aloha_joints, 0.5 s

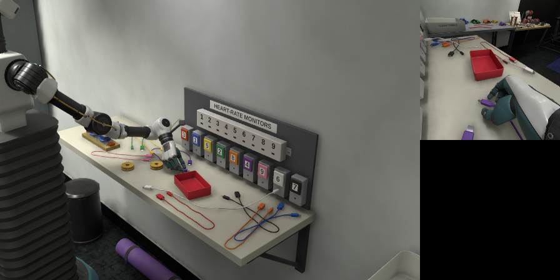R joints 39 13 33 -36 -87 157, 490 -519 875, 28 -46 -84, -85 -52 0, 12, tips 16 27 125, 15 66 125, 6 43 74, -10 40 66, -21 39 60. Torso joints 445. Base. Camera -857 -1763 1829, 71 57 -41, 63 -78 1
[0.686, 0.229, 0.574, -0.626, -1.517, 2.741, 0.13, 0.016, 0.027, 0.125, 0.015, 0.066, 0.125, 0.006, 0.043, 0.074, -0.010, 0.040, 0.066, -0.021, 0.039, 0.060, 0.445, 0.000, 0.000, 0.000]

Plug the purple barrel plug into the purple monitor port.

[0.688, 0.229, 0.575, -0.626, -1.520, 2.738, 0.01, 0.015, 0.037, 0.124, 0.016, 0.059, 0.125, 0.006, 0.043, 0.074, -0.010, 0.040, 0.066, -0.021, 0.039, 0.060, 0.445, 0.000, 0.000, 0.000]
